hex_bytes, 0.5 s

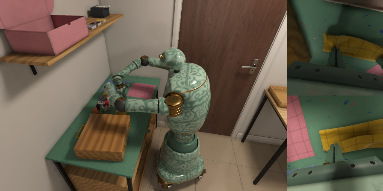R -184 911 1183, 27 96 -6, -24 1 -97, 3. L -222 911 1033, 28 96 -6, 24 -1 97, 3. Base. Camera 1750, -1 60 80, 100 2 0

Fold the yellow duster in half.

8517FF79F800800800F547A180679B80280D7FFFFF800800800
